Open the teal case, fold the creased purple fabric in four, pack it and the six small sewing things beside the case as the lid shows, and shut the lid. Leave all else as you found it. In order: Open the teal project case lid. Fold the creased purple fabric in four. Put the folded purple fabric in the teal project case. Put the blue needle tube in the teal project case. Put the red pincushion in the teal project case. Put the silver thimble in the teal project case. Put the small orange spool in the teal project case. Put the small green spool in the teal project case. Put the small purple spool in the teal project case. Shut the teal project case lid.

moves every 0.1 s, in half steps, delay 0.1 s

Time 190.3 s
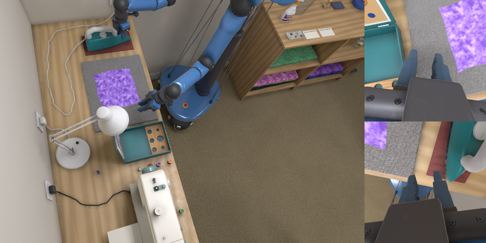C565 R472827514500600498428501569027e533790563 L504834410437578495509514599027e592808473

R483498523500466500500 L469524600493528482500
R483498521498464500500 L469524602493528482500
R485496521498464502500 L471524602493528482500
R485496521500464502500 L471524600495528482500
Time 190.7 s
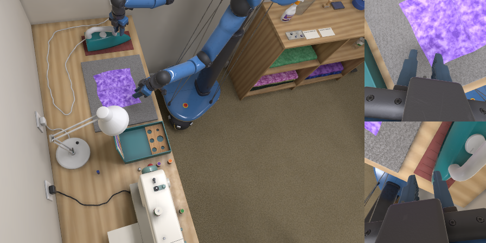C565 R468827519500600497411502546027e531790565 L498839433449586502531516593027e589809479

R485498521500464500500 L471524600495528482500
R485498521498464500500 L471522600493528484500
R485496523498464500500 L471522600493526484500
R485496523500464502500 L471522598493526482500
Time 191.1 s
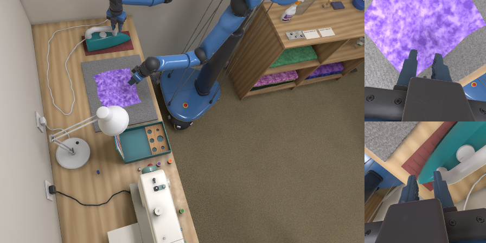C565 R465826524501600496402502520027e529790567 L491845455461592507553516584027e584808484

R485496523500466502500 L471524598493528482500
R485498521498466500500 L471524600493528482500
R485498521498464500500 L471522600493528482500
R485496523500464500500 L471520598493528482500
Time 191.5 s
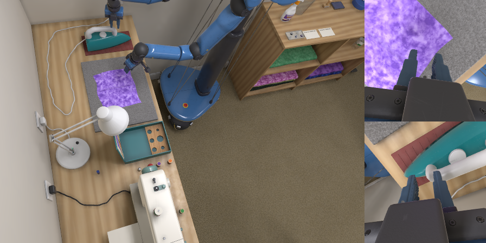C565 R462826528501600496400501493027e527789569 L484850477476597508571511570027e574805489

R485496521500464500500 L471522596493526482500
R485496521498466502500 L473522593493526484500
R487498521498468502500 L474518587493526484500
R491498516500474500500 L479514571495520488500
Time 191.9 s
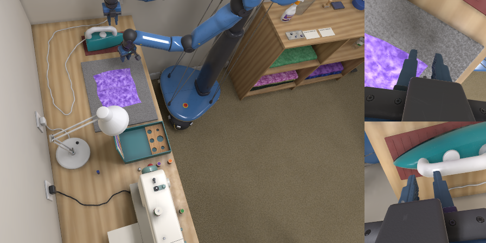C565 R458825533502600495406500466027e525788571 L478856498491599506585504553027e561798497

R493498510500482500500 L486508549498514492500
R496498506500490500500 L493504526
L496500508500502498500
L500500500
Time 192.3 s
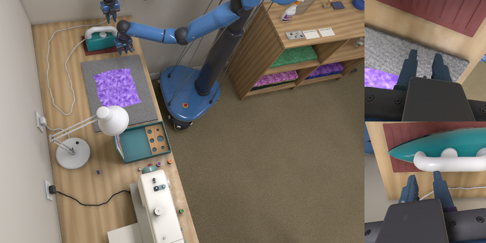C565 R456825536503600495411500455027e524788572 L475857508497600504589500545027e556794500

hold
L502500500
B501502500
B503509499
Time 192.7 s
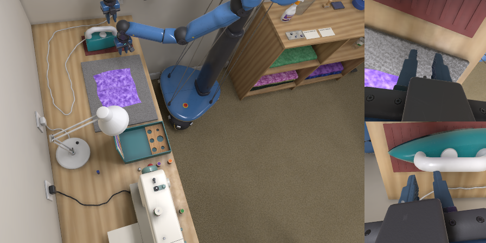C565 R457825535502600495411500455027e524788571 L475857507498600504589500545027e556794500

B507518498
B511526497
B514534496
B516542495
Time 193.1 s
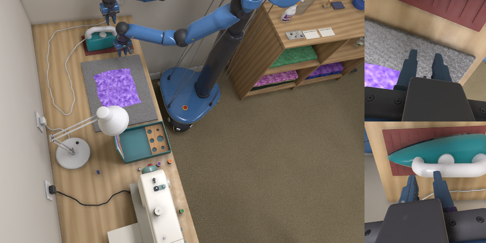C565 R456825528502600495410500456027e524788561 L474857500498600504589500545027e555794489

B519548494
B521553493
B522557493
B523560493
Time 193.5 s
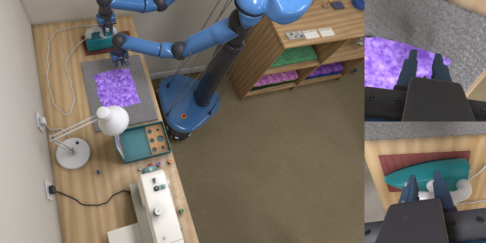C565 R453825506502600495409500458027e522788538 L471857478498600504590500543027e551794465

B525562493
B525562493
B525562493
B524560492
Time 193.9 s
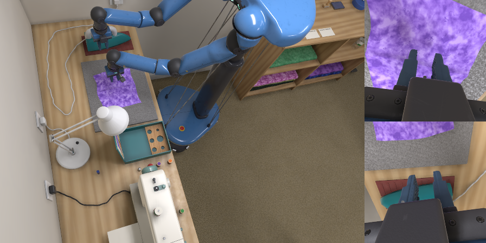C565 R450825480502600495409500459027e519788510 L467857451498600505591500541027e547794437

B523557493
B520553494
B518547494
B516541495
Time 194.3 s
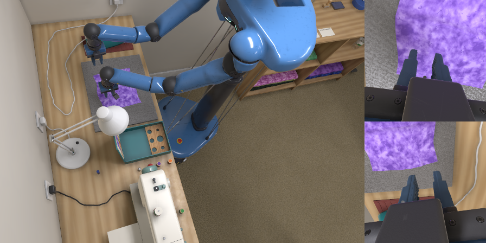C565 R446825457502600495408500461027e516788487 L462858428498600505592500539027e542794413

B513534496
B510526497
B507517498
B504508499
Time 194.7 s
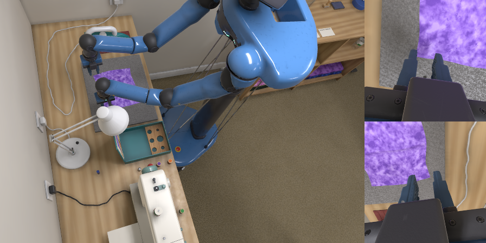C565 R443825444502600496407500462027e514788475 L460858414498600505592500538027e540794401

hold
hold
hold
hold
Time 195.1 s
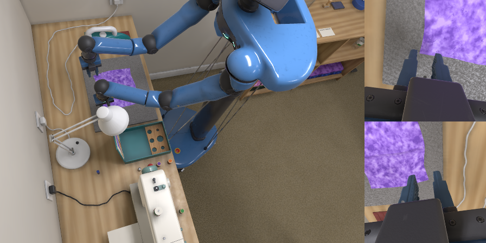C565 R443825444502600495407500463027e514788475 L459857415498600504593500538027e540794400

hold
hold
hold
hold
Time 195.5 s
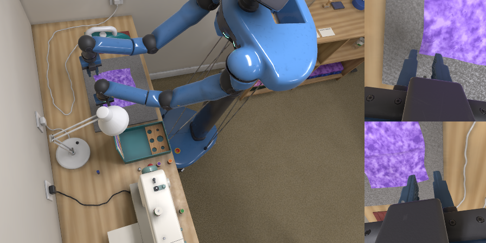C565 R443825443502600495407500463027e514788474 L459858414498600505593500538027e540794400

hold
R498512510 L502488502
R497530518 L502482500
R494550532 L500496502
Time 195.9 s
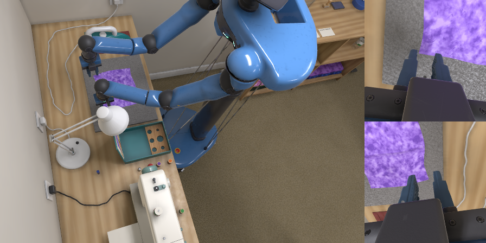C565 R443827445502600495407500463027e514789476 L459856414498600504593500538027e540794400

R490568545 L498512504
R488578551 L498512504
R489582555
R489578553
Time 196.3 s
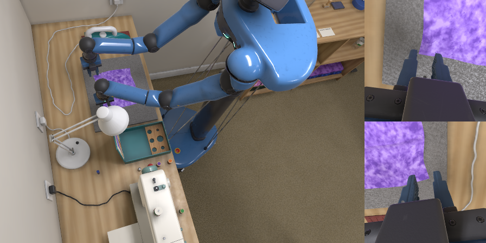C565 R441843455503600495407501463027e516791481 L459857415498600505593500538027e539793400

R490570547
R494552534
R497532522
R498514510
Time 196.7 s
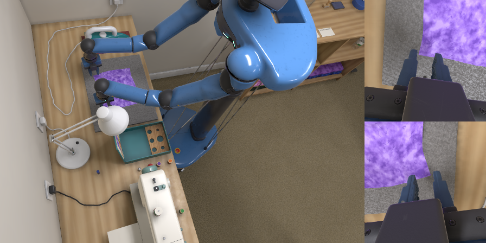C565 R439856464502600495407500463027e515792485 L459857415498600504593500538027e539793400

hold
hold
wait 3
R500498498
hold
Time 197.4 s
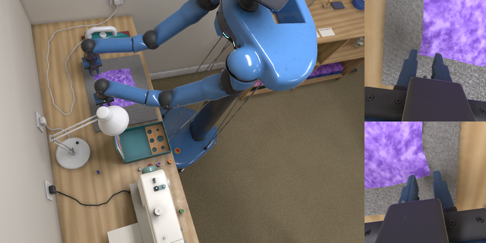C565 R439858465502600495407500463027e515792485 L459857415498600505593500538027e539793400

hold
hold
R502510500 L500510500502500498500
R502522498502500498500 L498522500
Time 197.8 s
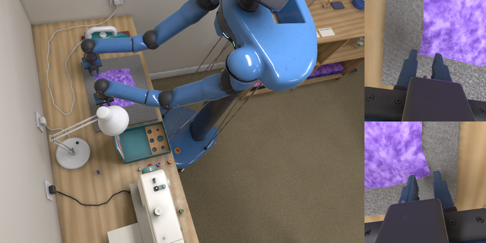C565 R439858464502600495407500463027e515792485 L459858415499600505593499538027e539793400

R502532496 L498530500502502498500
R500536494502500498500 L496534498502502498500
R500532496 L498530498
R500524500 L500524500
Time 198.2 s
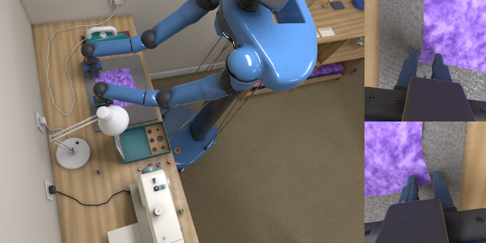C565 R439866463504600497407503463027e512789483 L459865415500600506593497537027e536791400

R504516502 L504516502500500500500
R508510504 L508510504
hold
hold
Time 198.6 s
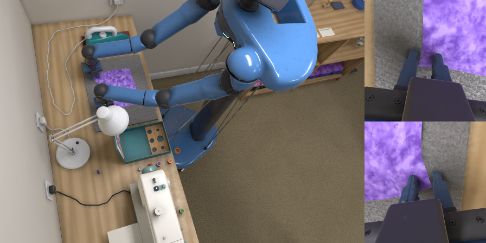C565 R439867464503600497407502463027e512789483 L459867415500600506593498537027e536791400

hold
hold
R504508502500500498494 L502506500500500500494
hold
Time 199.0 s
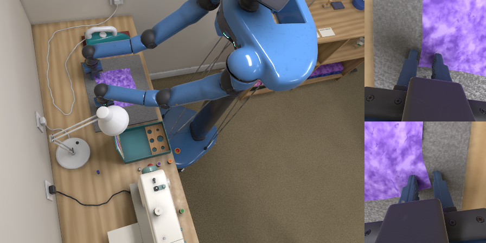C565 R439867464504600497407502463027e512789483 L459867415500600506593498537027e536791401

hold
hold
R502508500498500500494
L498506500500500500494
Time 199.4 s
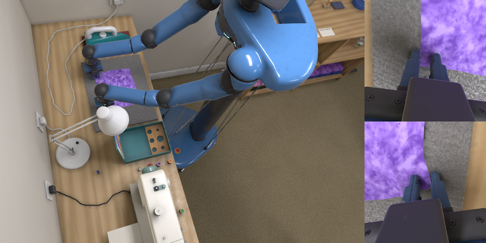C565 R440867464504600497407503463015e513789483 L460867415500600506593498537021e536791401

R498508500498500500495
L496506500500500500495
R496508498500500500497
L496506498500500500497
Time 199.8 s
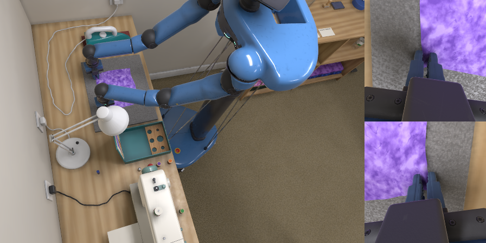C565 R440867464504600497407502463007e513789483 L460867415501600506593497537011e536791401

R498508498500500500497
L498506498500500500497
hold
hold
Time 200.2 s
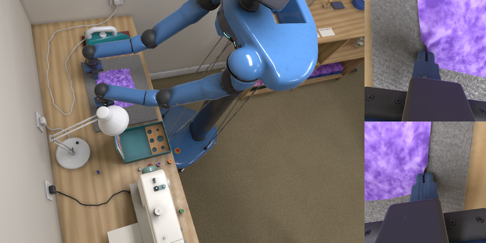C565 R440867464504600497407503463002e513789483 L460867415500600506593497537002e536791401

R498506500498500500497 L498502498
R498500500 L498498498500500500497
R498498500 L498494500
R500498500500500500504
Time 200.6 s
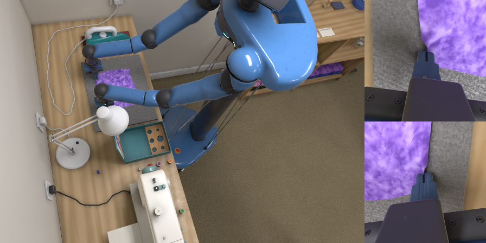C565 R440867464504600496407502463001e513790484 L459867415501600506593497537001e537791400

L502498500500500500504
R502498500
hold
hold
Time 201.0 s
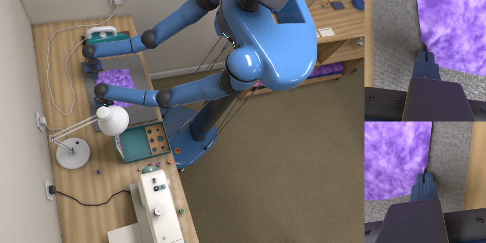C565 R440867464504600496407502463001e513790484 L460867415501600506593497537001e537791400

hold
hold
hold
hold
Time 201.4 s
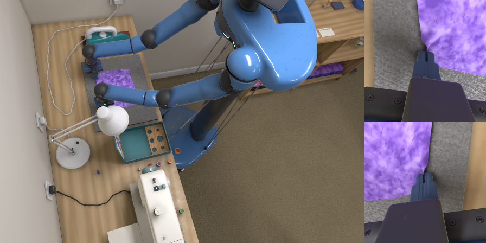C565 R440867464504600496407502463001e513790484 L460867415501600506593497537001e537791400

R508486504498500504490 L508486504498500504490
R516472507497500510500 L516474507497500510500
R529460511495500514500 L527460511495500514500
R537450514493500516500 L535448514493500516500
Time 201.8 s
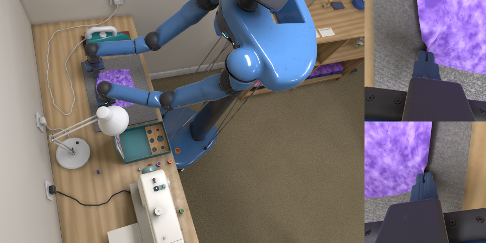C565 R442862465497600494407495463001e522797486 L462862416494600504593504537001e545798401

R543446516491500518500 L541446516491500520500
R547448518491500522500 L547448518491500522500
R555450521491500524500 L553450521491500524500
R563454525489500525500 L559454525489500525500
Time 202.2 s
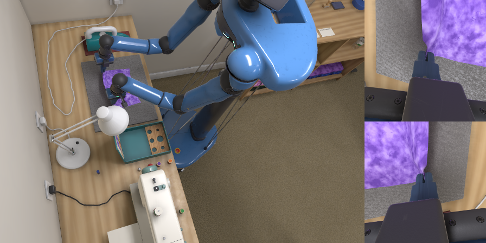C565 R453850469480597487410477464001e542808491 L473850421477597497590522536001e562806401

R567468527487498527500 L565468527487500527500
R571484526489498529500 L569484527487500529500
R569508527489500527500 L567506527489500529500
R565526525489500525500 L563526525491500524500
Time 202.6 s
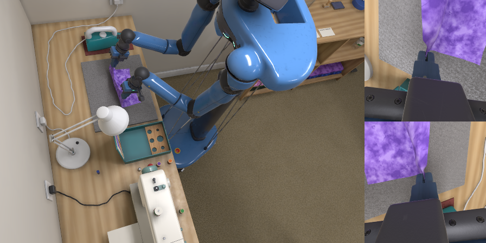C565 R468847475462590479417456466001e567813497 L487846426457590489583544533001e582812399

R557536521491500524500 L555538521491500522500
R551542519491500522500 L549542520491500520500
R541540516493500516500 L539540516495500516500
R535536514497502510500 L531536514497500512500
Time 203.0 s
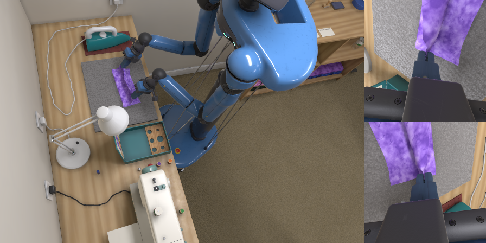C565 R479855480448581473425442469001e589812498 L498855431444581483576558530001e595813393

R529536513498502508500 L529536513496500508500
R527536511496500508500 L527536511496500506500
R522532509496500508500 L522530509498500506500
R518524507498500506500 L518524505498502506500
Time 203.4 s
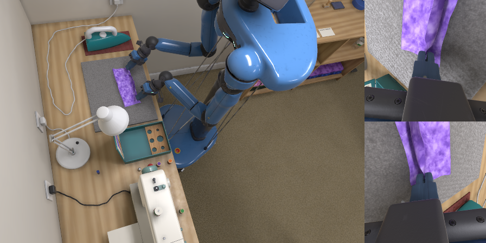C565 R485863482443577472428437471001e598810497 L504862433440578481572563529001e598813390

R510512503 L508514504
L502504502
R500502500
hold
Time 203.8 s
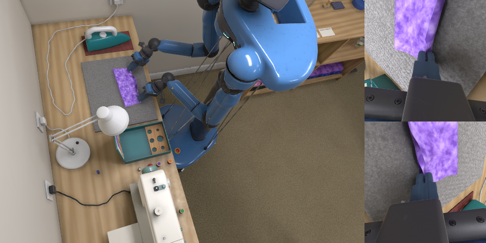C565 R486864483442577472429436471001e600809496 L505864434438577482571564528001e598813389

hold
hold
R500498500500500500512 L500500500500498500512
hold
L500500500500500500500
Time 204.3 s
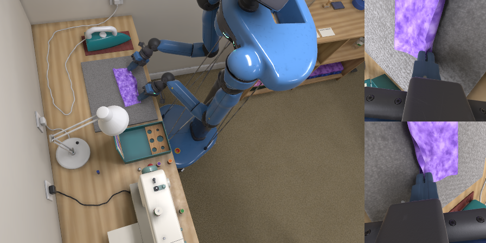C565 R486864483442577472429436471003e599809497 L505864434439577481571564529003e598813389

hold
R506498502 L506498502
R518494507 L518492507
R531486510 L531484510
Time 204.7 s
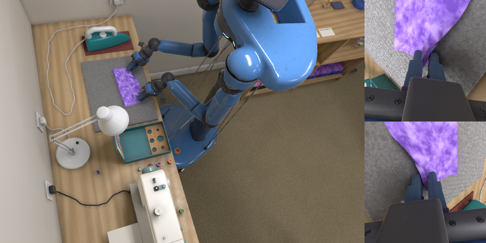C565 R487864483442577472429436471013e601809496 L506864434439577481571564529013e599813389

R535472512 L537470512
R526466505498504498500 L532458506502496500500
R509474486496516492500 L523454489510484500500
R492486466495526488500 L513462471518474501500
